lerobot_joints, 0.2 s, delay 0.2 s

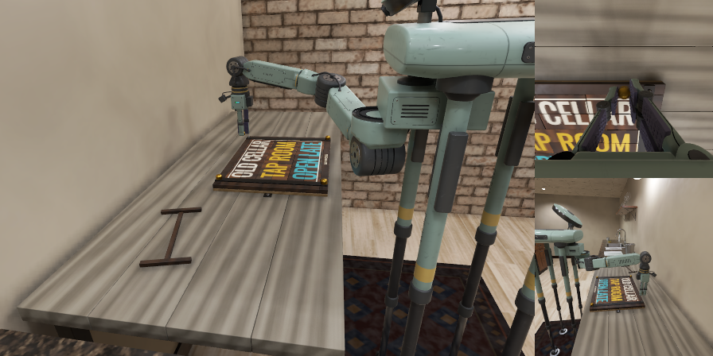R joints 74 105 -87 61 -78 100 -11, 694 -427 74, 0 1 -100, 0 -100 -1, 18. Torso joints 588. Base. Camera 331 846 479, 19 -89 -42, -98 -19 -4
{"j1.pos": 74.3, "j2.pos": 105.0, "j3.pos": -86.7, "j4.pos": 61.3, "j5.pos": -77.7, "j6.pos": 99.9, "j7.pos": -11.5, "grip.pos": 15, "t1.pos": 587.6, "forward.pos": 0.0, "left.pos": 0.0, "turn_left.pos": 0.0}

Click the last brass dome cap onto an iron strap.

{"j1.pos": 73.3, "j2.pos": 103.8, "j3.pos": -88.5, "j4.pos": 52.4, "j5.pos": -79.8, "j6.pos": 99.4, "j7.pos": -19.9, "grip.pos": 12, "t1.pos": 587.7, "forward.pos": -0.2, "left.pos": 0.0, "turn_left.pos": 0.0}
